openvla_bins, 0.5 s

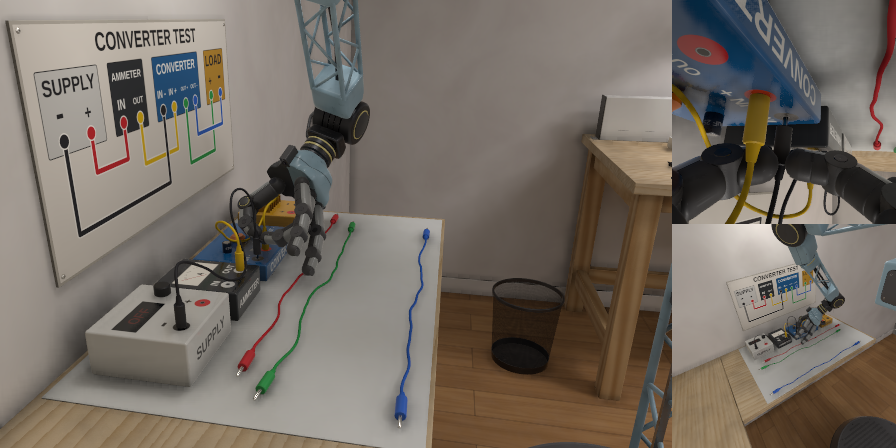R -126 24 923, -49 79 -36, 80 25 -54, 4, tips 0 -17 159, 30 95 176, 0 11 161, -30 95 176. Camera 408, 0 -94 -35

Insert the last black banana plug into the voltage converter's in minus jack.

128 134 130 128 128 128 0 128 128 128 128 128 128 128 128 128 128 128 128
